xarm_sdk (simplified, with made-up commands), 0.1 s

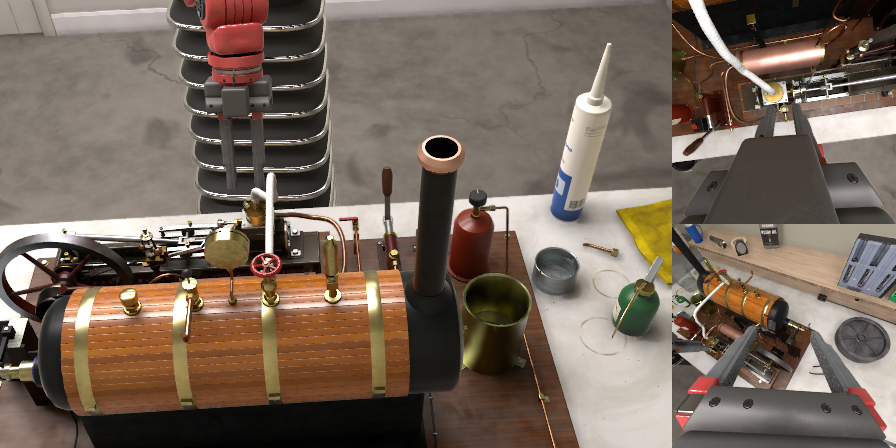R 749 -207 1315, 60 51 -62, 54 -83 -16, 80. L 615 110 1084, 37 2 -93, 4 -100 0, 25. Camera 1370 286 1782, -69 -5 -72, -5 100 -3
right.set_servo_cartesian([748.8, -206.5, 1314.8, -165.6, -49.9, 21.8])
right.set_gripper_position(850)
left.set_servo_cartesian([614.7, 110.2, 1083.8, -179.9, -22.0, 2.3])
left.set_gripper_position(264)

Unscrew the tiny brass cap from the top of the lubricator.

right.set_servo_cartesian([748.8, -206.6, 1314.7, -165.6, -49.9, 21.8])
left.set_servo_cartesian([614.6, 109.9, 1078.7, -179.8, -21.9, -0.2])
